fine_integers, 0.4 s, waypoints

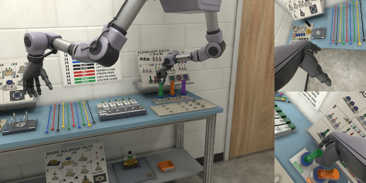R 399 -397 1009, -1 2 -100, 96 -28 -1, 13, tips 14 28 124, 22 66 125, 5 45 63, -12 43 56, -28 40 51. L 492 451 1140, -37 -5 -93, -93 -7 37, 96, tips 15 12 123, 26 -105 124, 5 -106 125, -16 -106 122, -40 -102 103. Base. Camera -441 945 1402, 60 -75 -28, -79 -61 -3
39935,-39739,100906,-24917,-18778,-62,1263,1418,2761,12372,2215,6584,12529,500,4464,6262,-1175,4256,5566,-2764,3967,5088,49157,45077,114020,20829,-19172,-3478,9600,1502,1198,12309,2592,-10543,12443,500,-10620,12530,-1612,-10634,12168,-3973,-10203,10318,0,0,0

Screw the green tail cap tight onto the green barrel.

39701,-39396,100778,-30736,-6119,60,0,1628,3810,12184,2126,5629,12301,500,4466,6251,-1150,4166,5611,-2741,3975,5078,49164,45129,114071,20846,-19216,-3467,9600,1501,1198,12309,2592,-10543,12443,500,-10620,12530,-1612,-10634,12168,-3972,-10203,10318,-5,12,1
